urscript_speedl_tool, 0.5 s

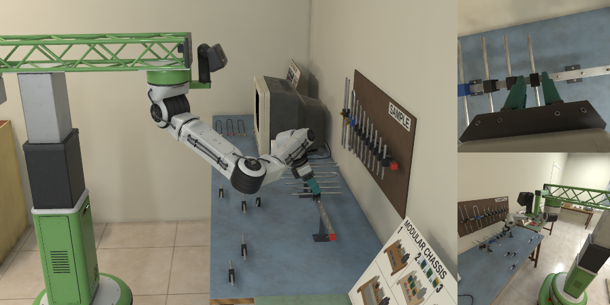R 316 835 1761, 49 87 2, 5 0 -100, 32. Base. Camera 978, -1 36 93, 100 2 0

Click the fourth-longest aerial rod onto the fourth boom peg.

speedl(in_tool([-0.082, -0.041, -0.096, 0.31, -0.03, -0.55]), a=5)
rq_move(151)
set_base([0.000, 0.000, 0.000])
